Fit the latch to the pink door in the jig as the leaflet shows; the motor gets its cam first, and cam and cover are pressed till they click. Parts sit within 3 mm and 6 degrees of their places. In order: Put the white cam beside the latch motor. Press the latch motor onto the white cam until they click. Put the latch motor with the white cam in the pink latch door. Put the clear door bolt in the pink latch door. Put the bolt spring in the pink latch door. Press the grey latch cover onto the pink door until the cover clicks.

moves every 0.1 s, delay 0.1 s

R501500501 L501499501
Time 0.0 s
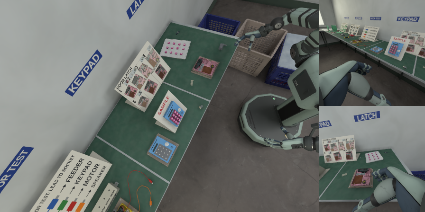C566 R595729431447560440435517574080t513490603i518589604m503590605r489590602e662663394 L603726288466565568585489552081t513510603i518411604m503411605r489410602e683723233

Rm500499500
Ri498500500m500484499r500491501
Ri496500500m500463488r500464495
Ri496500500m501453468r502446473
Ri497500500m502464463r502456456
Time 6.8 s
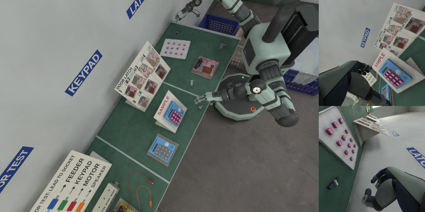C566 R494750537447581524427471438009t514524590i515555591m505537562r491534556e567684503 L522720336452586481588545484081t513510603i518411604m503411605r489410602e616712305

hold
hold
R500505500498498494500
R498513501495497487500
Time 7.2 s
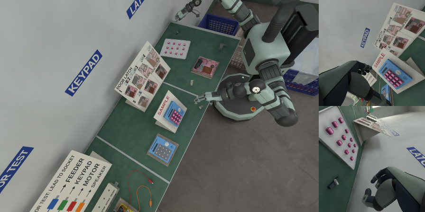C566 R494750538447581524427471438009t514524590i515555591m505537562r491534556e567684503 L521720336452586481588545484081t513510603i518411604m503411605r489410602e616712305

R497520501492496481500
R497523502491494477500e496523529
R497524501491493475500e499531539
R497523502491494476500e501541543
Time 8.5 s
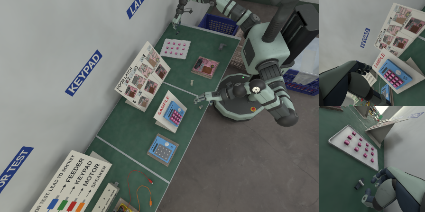C566 R493768538500600500428500431009t514524590i515555591m505537562r491534556e565710527 L521720336452586481588545484081t513510603i518411604m503411605r489410602e616712305

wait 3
R502499499
R502499498
hold
hold
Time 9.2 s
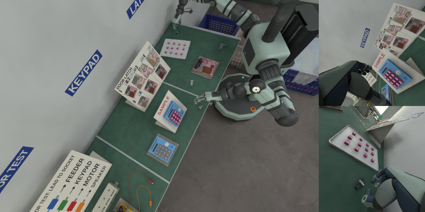C566 R493768537500600500428500431009t514524590i515555591m505537562r491534556e565709527 L521720336452586481588545484081t513510603i518411604m503411605r489410602e616712305

hold
R501500499
R500502498
R500504497
R500504496500499500500
R500504496
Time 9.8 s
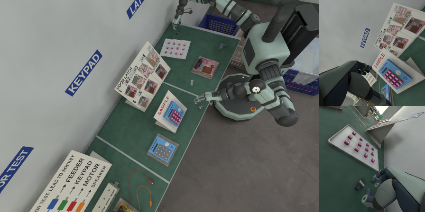C566 R493769537499600500428499431009t514524590i515555591m505537562r491534556e564709526 L521720336452586481588545484081t513510603i518411604m503411605r489410602e616712305

R500504496
R500503496
R500503496500499500500
R500504497
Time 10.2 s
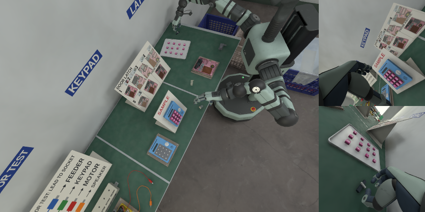C566 R492771535500600500428500430009t514524590i515555591m505537562r491534556e563710525 L521720336452586481588545484081t513510603i518411604m503411605r489410602e616712305

R500504497
R500504496
R500504496
R501504498
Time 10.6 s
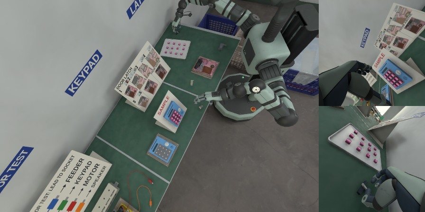C566 R491773534500600500429500430009t514524590i515555591m505537562r491534556e562710525 L521720336452586481588545484081t513510603i518411604m503411605r489410602e616712305

R501505499
R501505499
R501504498
R501503499
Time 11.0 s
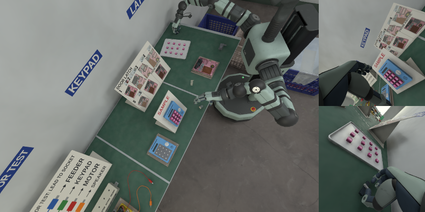C566 R491775533500600500429500430009t514524590i515555591m505537562r491534556e562711524 L521720336452586481588545484081t513510603i518411604m503411605r489410602e616712305

R501502500
R501502500
R501502500
R501502499
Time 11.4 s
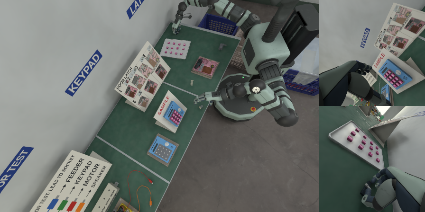C566 R491777533500600500429500430009t514524590i515555591m505537562r491534556e561712524 L521720336452586481588545484081t513510603i518411604m503411605r489410602e616712305

R501502499
R502502500
R502502500
R501499500i500500501
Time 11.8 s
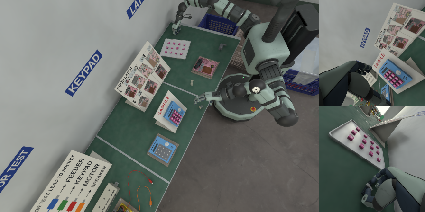C566 R491778533500600500429500430009t514524590i515555591m505537562r491534556e561712524 L521720336452586481588545484081t513510603i518411604m503411605r489410602e616712305

hold
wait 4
Rt500501500i500499500
Rt500505500i500495500
hold
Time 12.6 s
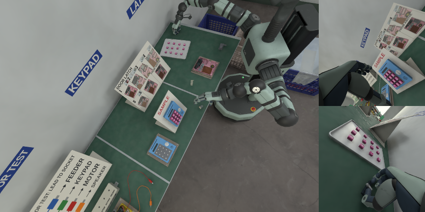C566 R491777533500600500429500430009t514524590i515554591m505537562r491534556e561712524 L521720336452586481588545484081t513510603i518411604m503411605r489410602e616712305

Ri500495500
Ri500495500
Rt500501500i500495500
Rt500501500i500495500
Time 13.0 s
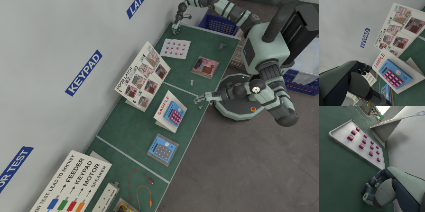C566 R491778533500600500429500430001t514529590i515549591m505537562r491534556e561712524 L521720336452586481588545484081t513510603i518411604m503411605r489410602e616712305

Rt500503500i501496500
Rt500504500i500497500
R502500500t500500499i500499500
R502501500t500502498i500498498m500500499r500500499
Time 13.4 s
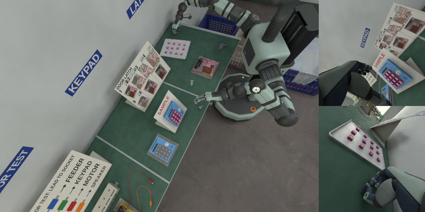C566 R491777533500600500429500430000t514530591i516544592m505537562r491534556e561712524 L521720336452586481588545484081t513510603i518411604m503411605r489410602e616712305

Rt501502498m500500497r500500497
Rt501503499i501497499
Rm500500497
Rm500500497r500500498
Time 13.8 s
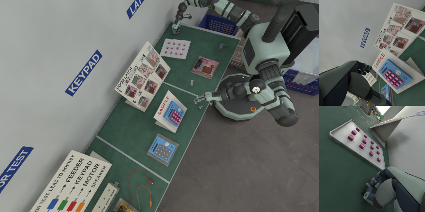C566 R491778533500600500429500430000t515530590i516544591m506537560r491534553e561712524 L521720336452586481588545484081t513510603i518411604m503411605r489410602e616712305

Rr500500498
R501501499m500500498r500500498
hold
hold
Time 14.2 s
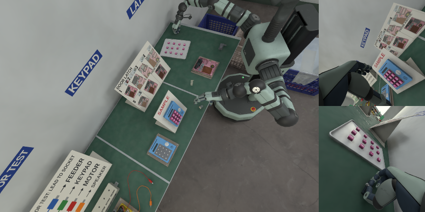C566 R491778533500600500429500430000t515530590i517543591m506537557r491534551e561712524 L521720336452586481588545484081t513510603i518411604m503411605r489410602e616712305

Ri500498499r500501499
hold
hold
R501497500
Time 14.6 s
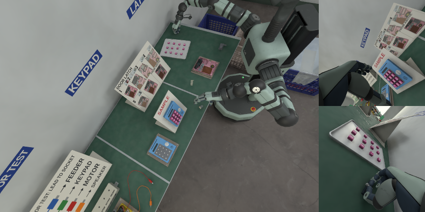C566 R491778533500600500429500430000t515530590i516543591m506537556r491535550e561712524 L521720336452586481588545484081t513510603i518411604m503411605r489410602e616712305

R501494500
R501490500
R502487500
R502485500
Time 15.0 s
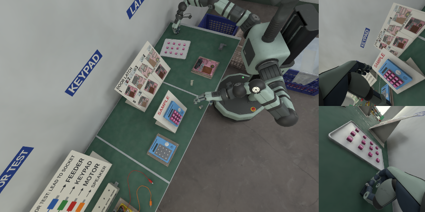C566 R491776533500600500429500430000t515530590i516543591m506537556r491535550e562711524 L521720336453586481588545484081t513510603i518411604m503411605r489410602e616712305

R501486499
R501492499
hold
hold
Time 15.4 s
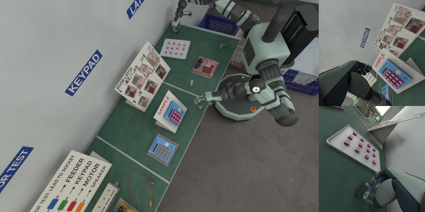C566 R491771533500600500429500430000t515530590i516543591m506537556r491535550e562709524 L521720336452586481588545484081t513510603i518411604m503411605r489410602e616712305

hold
hold
R504486497501498501500
R508474493502495502500e506477494
R519475481503488506500e507461480
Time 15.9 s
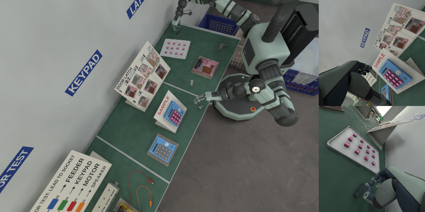C566 R492767533499600501430500428000t515530590i516543591m506537556r491535550e563708524 L521720336453586481588545484081t513510603i518411604m503411605r489410602e616712305

R531482471505481510500e509452469
R537483468506478510500e515453469
R539484466505476508500e520460476
R539483465504475504500e523466481
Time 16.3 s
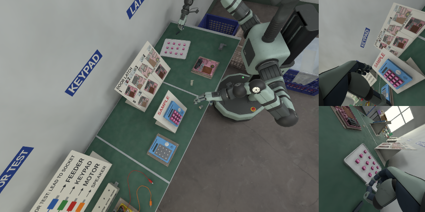C566 R504758521484599506453497412000t515530590i516543591m506537556r491535550e568688513 L521720336453586481588545484081t513510603i518411604m503411605r489410602e616712305

R538482466504475500500e520473481
R531484472503480499500e515481485
R521489481502486499500e512488491
R511495491501493499500e507495498
